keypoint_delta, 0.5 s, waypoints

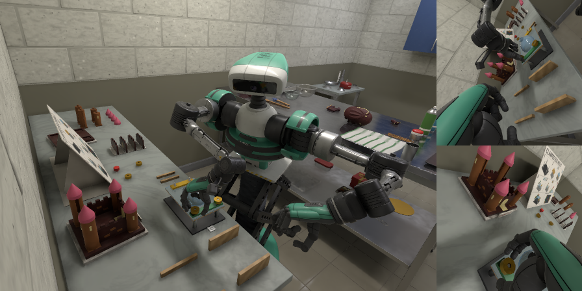R -36 568 651, -1 100 0, -92 -1 39, 42, tips 15 18 124, 23 75 125, 6 75 125, -10 40 66, -22 39 59. L 197 471 441, -35 91 -23, 80 16 -57, 16, tips 17 -26 107, 17 -69 108, 6 -44 74, -10 -40 66, -21 -39 60. Base. Camera 658, 3 45 89, 100 -7 0

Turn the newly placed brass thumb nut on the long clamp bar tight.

R500501503496500521505500477t501508500i500496500m500495499r500500499l501500499 L500500500496499503503501498t500501500i500500500m500500500r500500500l500500499
